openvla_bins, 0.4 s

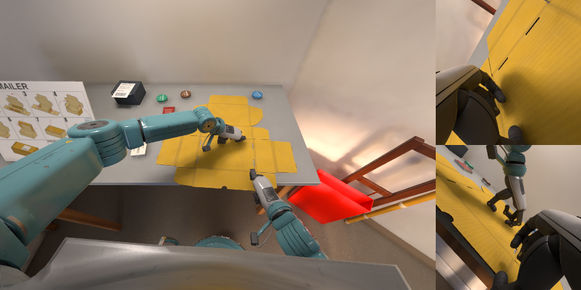R 126 147 554, -9 16 98, -19 -97 14, 26, tips 17 18 107, 16 75 108, 6 43 74. L 55 -13 688, -3 34 94, -99 9 -6, 25, tips 17 -19 106, 17 -75 106, 6 -43 74. Base. Head 4 55. Camera 555, 0 -57 -82

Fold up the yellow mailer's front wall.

128 130 132 128 128 128 69 128 128 128 128 128 128 128 128 128 128 129 129 128 128 128 71 128 128 128 127 127 130 128 128 128 128 128 128 128 128
